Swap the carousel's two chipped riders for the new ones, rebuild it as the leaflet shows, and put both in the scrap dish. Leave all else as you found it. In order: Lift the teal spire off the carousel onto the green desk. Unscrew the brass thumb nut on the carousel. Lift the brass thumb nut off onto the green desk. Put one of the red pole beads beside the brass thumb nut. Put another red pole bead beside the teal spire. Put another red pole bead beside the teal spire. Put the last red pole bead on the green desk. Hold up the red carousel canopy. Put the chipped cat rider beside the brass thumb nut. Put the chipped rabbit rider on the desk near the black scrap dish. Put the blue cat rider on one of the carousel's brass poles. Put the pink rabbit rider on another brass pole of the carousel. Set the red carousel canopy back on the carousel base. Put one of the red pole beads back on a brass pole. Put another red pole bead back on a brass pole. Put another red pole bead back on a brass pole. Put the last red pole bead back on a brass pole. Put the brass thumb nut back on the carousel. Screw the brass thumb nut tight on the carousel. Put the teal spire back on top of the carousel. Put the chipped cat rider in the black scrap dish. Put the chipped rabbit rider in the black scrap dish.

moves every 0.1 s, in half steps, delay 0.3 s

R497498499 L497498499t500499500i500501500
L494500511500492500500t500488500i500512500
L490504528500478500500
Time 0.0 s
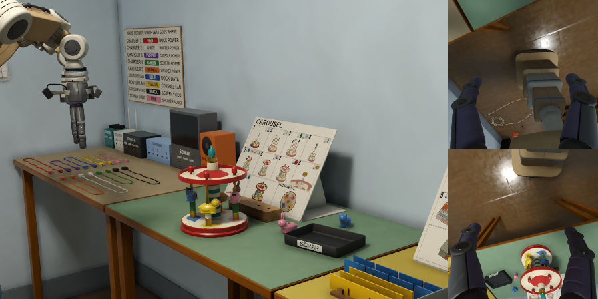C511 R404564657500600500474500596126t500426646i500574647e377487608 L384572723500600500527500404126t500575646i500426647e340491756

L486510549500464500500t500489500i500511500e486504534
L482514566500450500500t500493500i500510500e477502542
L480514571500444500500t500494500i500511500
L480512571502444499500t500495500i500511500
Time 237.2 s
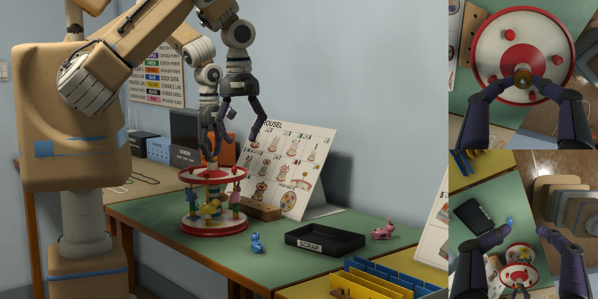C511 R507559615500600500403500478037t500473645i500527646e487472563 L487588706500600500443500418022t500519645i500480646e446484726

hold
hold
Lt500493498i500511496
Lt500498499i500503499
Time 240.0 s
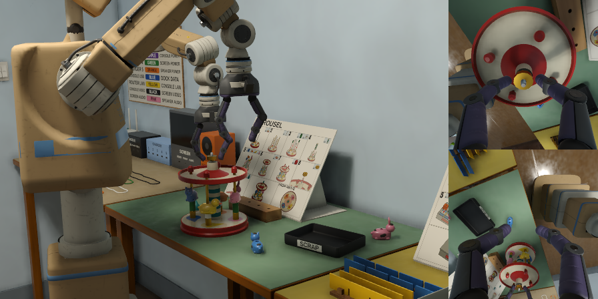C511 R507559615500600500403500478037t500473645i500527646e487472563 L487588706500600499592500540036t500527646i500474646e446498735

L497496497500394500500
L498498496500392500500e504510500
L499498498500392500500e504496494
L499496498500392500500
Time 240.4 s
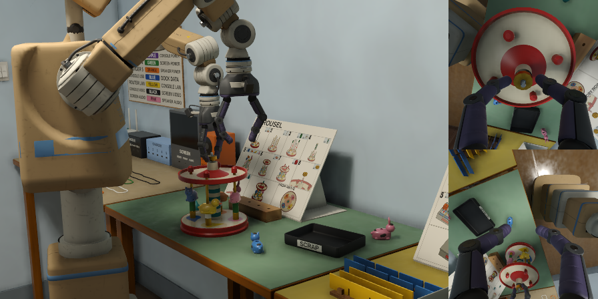C511 R507559615500600500403500478037t500473645i500527646e487472563 L487588706500600500543500590036t500527646i500474646e446498735

L498496496500394500500
L498498496500392500500e504504498
L497498499500390500500
L497496499500394500500e502494495
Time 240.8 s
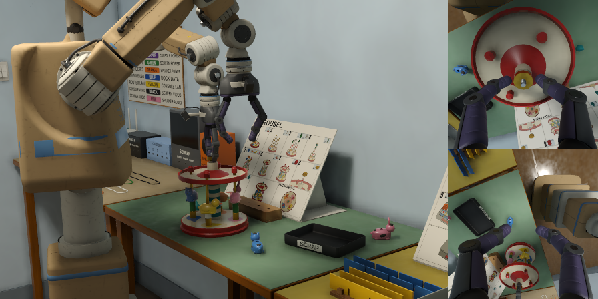C511 R507559615500600500403500478037t500473645i500527646e487472563 L487588706500600500464500593036t500527646i500474646e446498735

L497498499500394500500
L498496496500392500500e504504498
L498496496500404500500
L498496496500448500500
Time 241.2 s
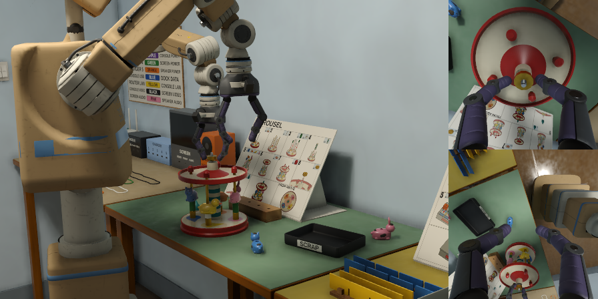C511 R507559615500600500403500478037t500473645i500527646e487472563 L487588706500600500404500528036t500527646i500474646e446498735

L497498499
hold
hold
hold
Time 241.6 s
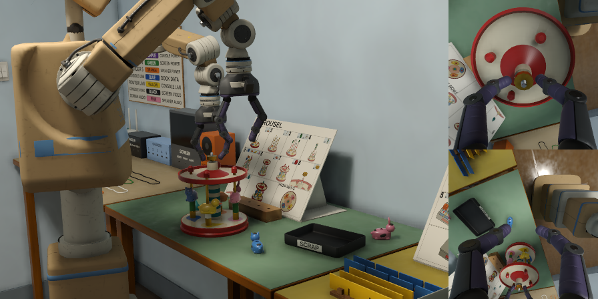C511 R507559615500600500403500478037t500473645i500527646e487472563 L487588706500600500403500474036t500527646i500474646e447499735

hold
L498496494
hold
L498498496
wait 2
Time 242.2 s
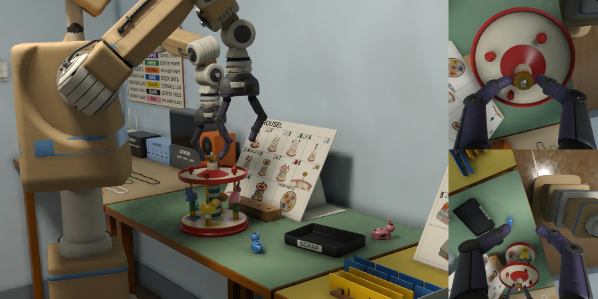C511 R507559615500600500403500478037t500473645i500527646e487472563 L487588706500600500403500474036t500527646i500474646e447499735

Lt500497500i500501501
Lt500494500i500504501
hold
Lt500494500i500505500
Lt500499500i500506500
Lt500500499i500506499
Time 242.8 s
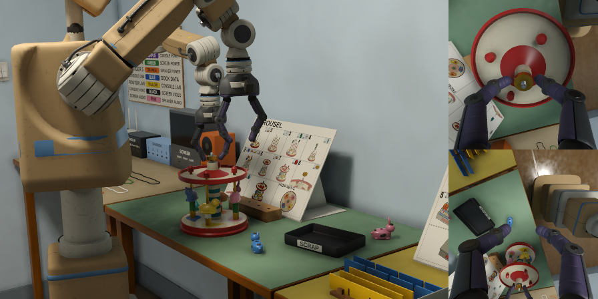C511 R507559615500600500403500478037t500473645i500527646e487472563 L487588706500600500403500474030t500523647i500476647e447500735

Lt500492497i500510497
Lt500481493i500521491
Lt500473489i500532484
L497496499502532499500t500474488i500533483
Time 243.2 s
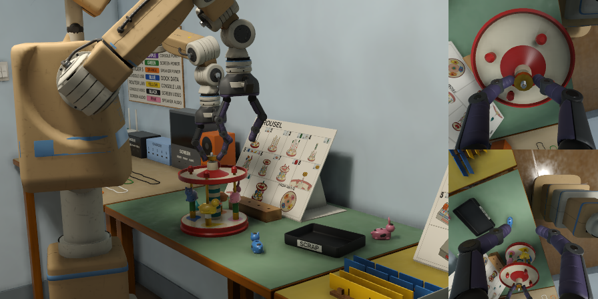C511 R507559615500600500403500478037t500473645i500527646e487472563 L487588706500600500403500474027t500523647i500480647e447500735

L498496501502578499500i500533483
L500496500500602500500e502486490
L500496500500608500500
L503496501499612498500t500476489
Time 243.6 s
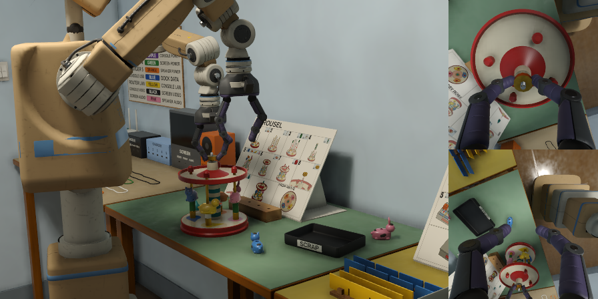C511 R506559615500600500403500478037t500473645i500527646e487472563 L487588705500600500400500492022t500519646i500481646e447499735

L503496501499610498500e501484491
L504494498502612499500
L504494498502612499500
L506496498499614498500
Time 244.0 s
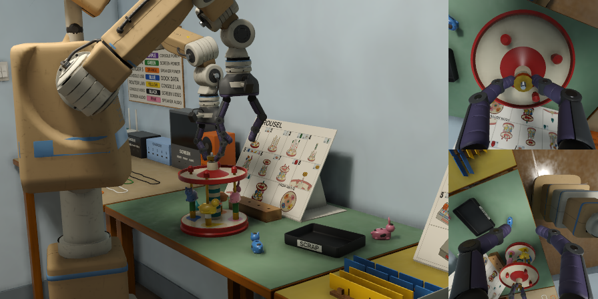C511 R506559615500600500403500478037t500473645i500527646e487472563 L486588705500600499426500567022t500519646i500481646e446497734

L505496496499614498500
L504494494499612498500e504498494
L506494493499610498500
L506496493499614498500e505502496
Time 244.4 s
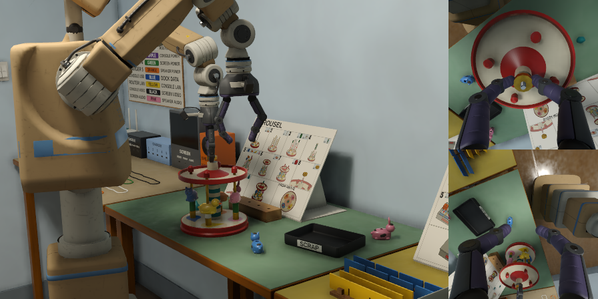C511 R506559615500600500403500478037t500473645i500527646e487472564 L486588706500600500500500600022t500519646i500481646e446494733

L503496492501610497500e505502496
L502496490499610498500
L502496490500610500500e504504498
L501496491500614500500e504504498
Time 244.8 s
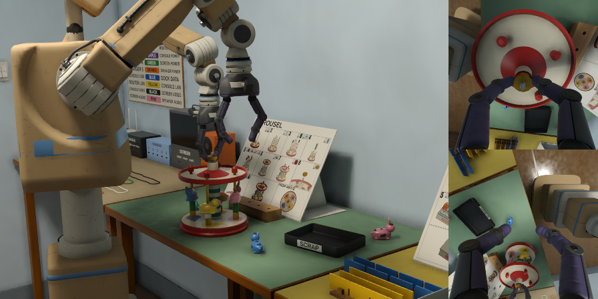C511 R507559615500600500403500478037t500473645i500527646e487472563 L487588706500600500575500567022t500519646i500481646e446493733

L500496489500614500500
L500496489499614498500e502502499
L498496490498612501500e501504502
L496496491498612501500e504504498
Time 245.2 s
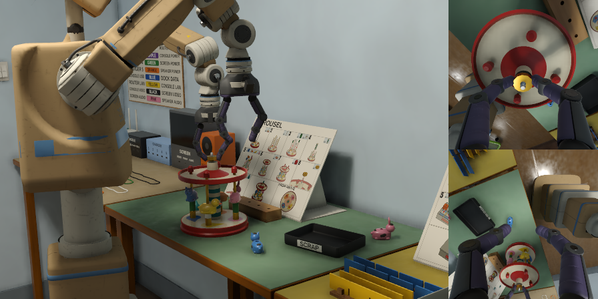C511 R507559615500600500403500478037t500473645i500527646e487472563 L487588707500600500599500490022t500519646i500481646e446493732

L496496491500610500500e503504501
L494496492500612500500
L495496493498612501500
L493496494498612501500e502504499
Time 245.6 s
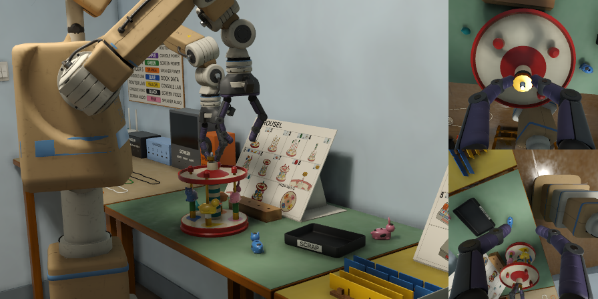C511 R507559615500600500403500478037t500473645i500527646e487472563 L488588706500600500550500413022t500519646i500480646e447493732

L494496496500610500500e502504499
L494496496500602500500
L495496498501584502500
L496496500501556502500
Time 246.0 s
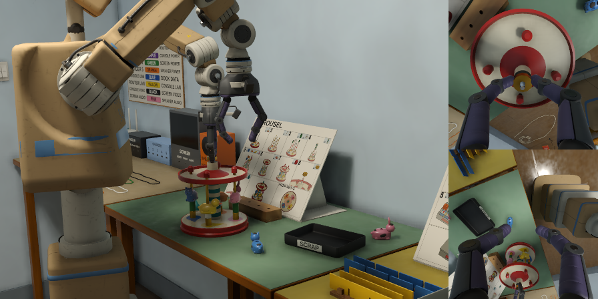C511 R507559615500600500403500478037t500473645i500527646e487472563 L488588706501600500480500402021t500518646i500480646e446493732

L496496500500524500500
hold
hold
Lt500484494i500524490
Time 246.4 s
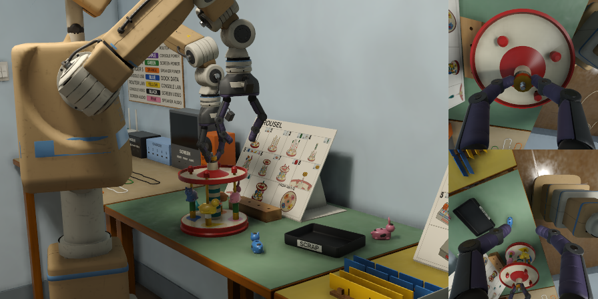C511 R507559615500600500403500478037t500473645i500527646e487472563 L487588705500600500434500425021t500519646i500480646e446492731

Lt500496499i500506499
Lt500501500i500499500
Lt500503500i500497500
Lt500506499i500495499
L497496499t500506499i500495499
hold
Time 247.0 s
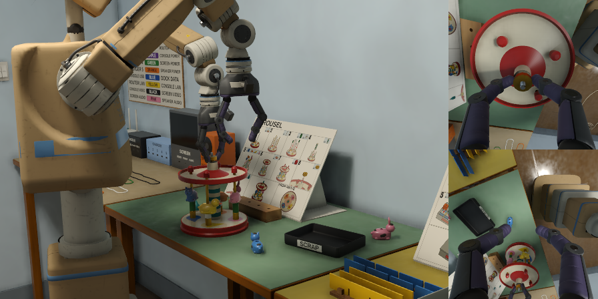C511 R507559615500600500403500478037t500473645i500527646e487472563 L487588705500600500433500425026t500521646i500478647e446492732

Lt500502500i500499500
L499498498500486500500t500500501
L499498498500446500500
L497498497500410500500
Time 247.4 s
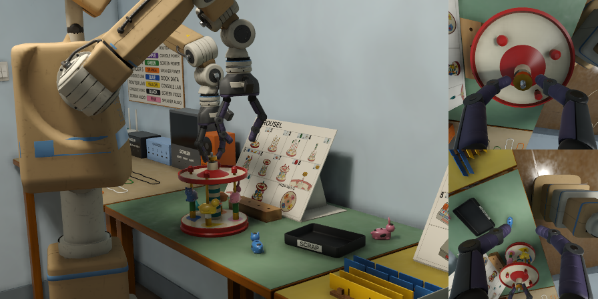C511 R507559615500600500403500478037t500473645i500527646e487472563 L487588706500600500433500425037t500527645i500474646e446492732

L497496497500396500500
L497496497500392500500
L499496498502392499500
L499498498502392499500e506510500
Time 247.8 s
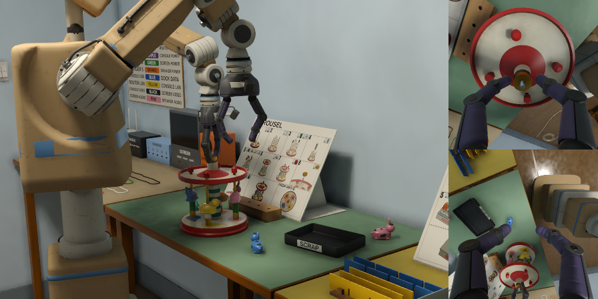C511 R507559615500600500403500478037t500473645i500527646e487472563 L487588706500600499476499403036t500527646i500474646e446494733

L497498497500394500500
L497498497500392500500
L499498498500392500500
L499496498500390500500e504506498
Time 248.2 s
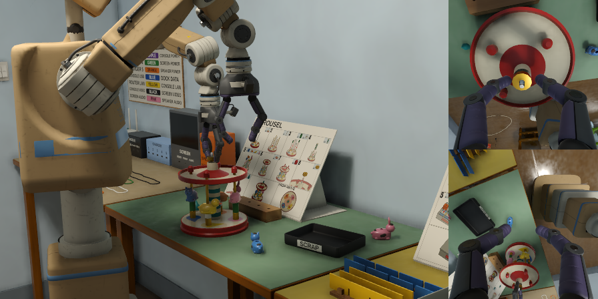C511 R507559615500600500403500478037t500473645i500527646e487472563 L487588706500600500563500422036t500527646i500474646e446497734

L497496497500392500500e503492492
L497496497500390500500
L498498496500392500500e505502496
L499498498500392500500e504496494
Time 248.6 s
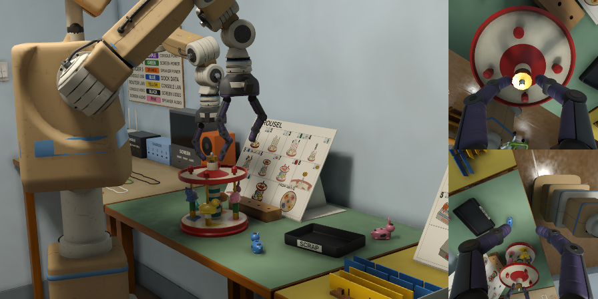C511 R507559615500600500403500478037t500473645i500527646e487472563 L487588706500600500600500494036t500527646i500474646e446498735

L497496499500390500500
L497496497500394500500
L497498497500394500500e504498494
L499498498500392500500
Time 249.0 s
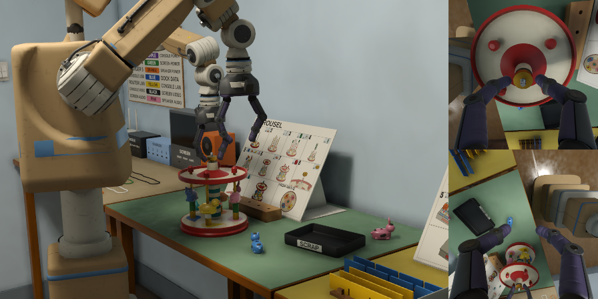C511 R507559615500600500403500478037t500473645i500527646e487472563 L487588706500600500572500570036t500527646i500474646e446498735

L499496498500392500500e505502496
L497496499500390500500e504496494
L497496497500390500500
L498498496500390500500e504508500
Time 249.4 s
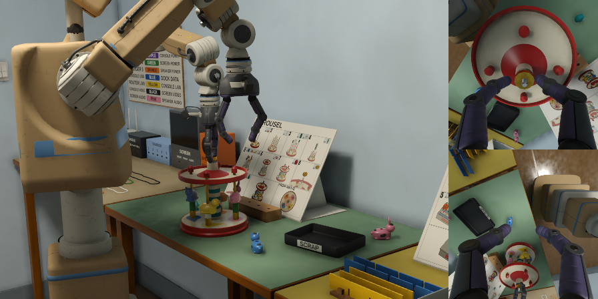C511 R507559615500600500403500478037t500473645i500527646e487472563 L487588706500600500509500600036t500527646i500474646e446498735

L499498498500394500500e503498497
L497496499500394500500e502496495
L497496497500390500500
L498496496500390500500
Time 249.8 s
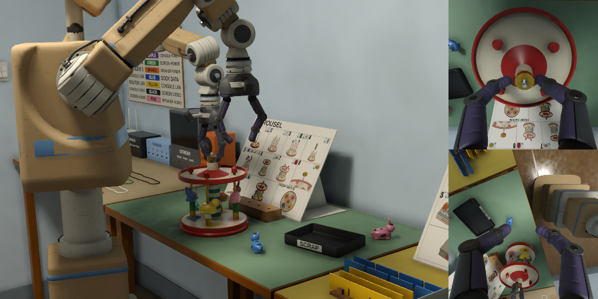C511 R507559615500600500403500478037t500473645i500527646e487472563 L487588706500600500433500574036t500527646i500474646e447499735

L499498498500392500500e505500496
L497498499500406500500
L497496497500448500500e501496497
L497498497500482500500
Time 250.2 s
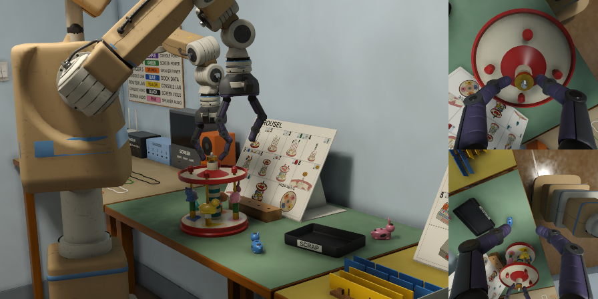C511 R507559615500600500403500478037t500473645i500527646e487472563 L487588706500600500400500500036t500527646i500474646e447500735

hold
hold
Lt500494500i500504501
hold
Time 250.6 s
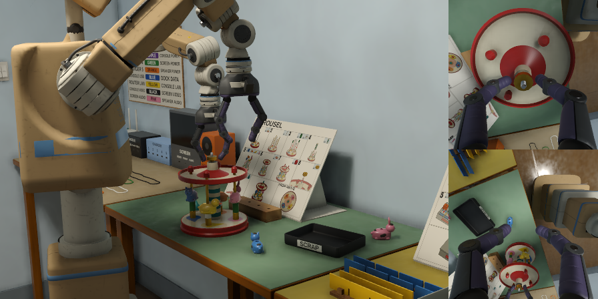C511 R507559615500600500403500478037t500473645i500527646e487472563 L487588706500600500406500466036t500527646i500474646e447498735

Lt500494500i500505500
Lt500494500i500506500
Lt500499500i500506500
Lt500497499i500503499
Lt500488495i500516493
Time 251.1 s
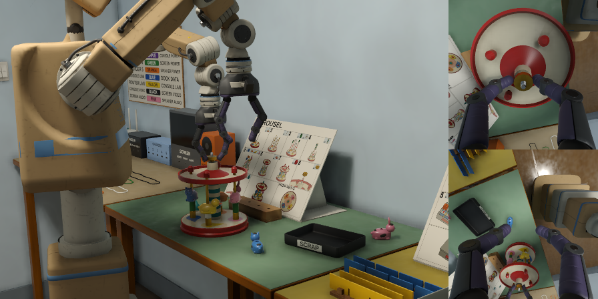C511 R507559615500600500403500478037t500473645i500527646e487472563 L487588706500600500406500467027t500521646i500478647e447498735

Lt500479491i500528487
L499496498502514499500t500474488i500534482
L499496498501556497500i500533483
L499496498499594498500
L499496498500608500500e502486490
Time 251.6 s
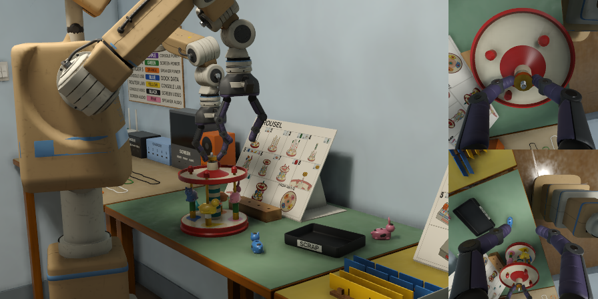C511 R507559615500600500403500478037t500473645i500527646e487472563 L487588706500600500406499467022t500520646i500481646e447498735

L499496498500610500500
L499496498500612500500
L501496497500610500500e502482488
L501496497500610500500
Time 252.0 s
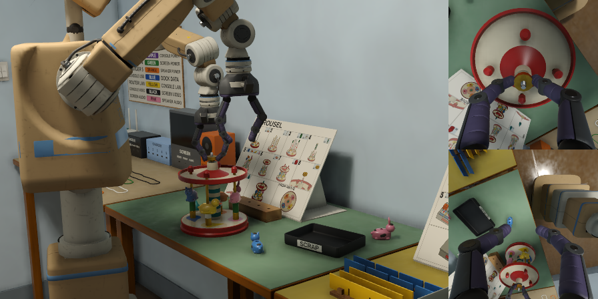C511 R506559615500600500403500478037t500473645i500527646e487472563 L487588706500600500406500535021t500519646i500481646e446496734

L501494497499612498500e503500497
L503496497499612498500
L502496495499612498500
L502494495502610499500e505500496
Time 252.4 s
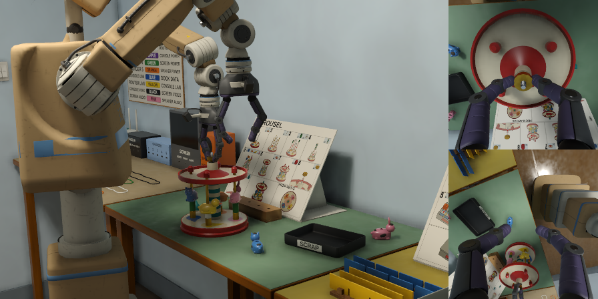C511 R506559615500600500403500478037t500473645i500527646e487472563 L487588706499600500454500589021t500519646i500481646e446493732

L502496495500612500500
L501496493500612500500
L501494493499610498500e502504499
L501496493499612498500
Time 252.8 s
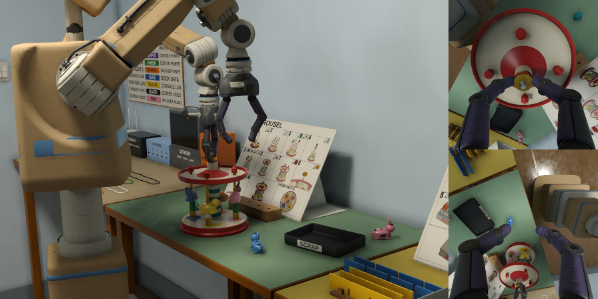C511 R506559615500600500403500478037t500473645i500527646e487472563 L487588706500600500534500594021t500519646i500481646e446494732

L501496493500612500500
L501494491500612500500e504502498
L499496492498612501500
L499496492498610501500
